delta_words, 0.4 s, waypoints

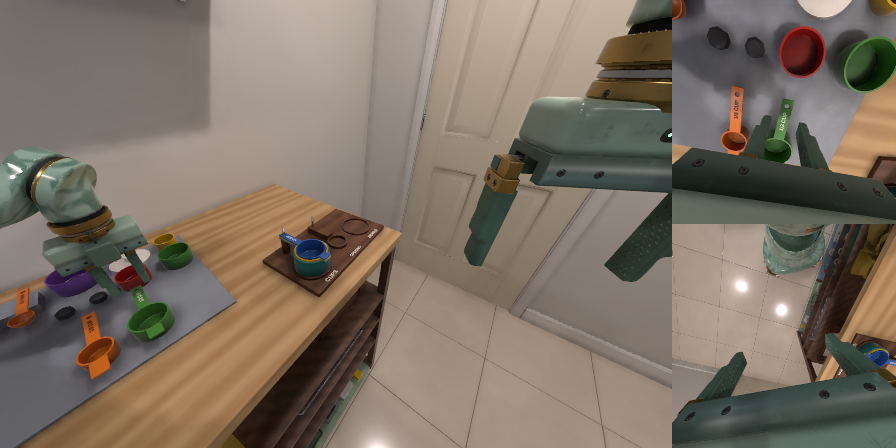R 188 133 149, 0 100 0, -99 0 15, 110. L -399 333 298, 1 100 0, 67 0 74, 36. Base. Camera 411, 0 55 83, 100 0 0

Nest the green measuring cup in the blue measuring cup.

R right 0 L right 1 down 29 near 1 tipaway 0 B500500500
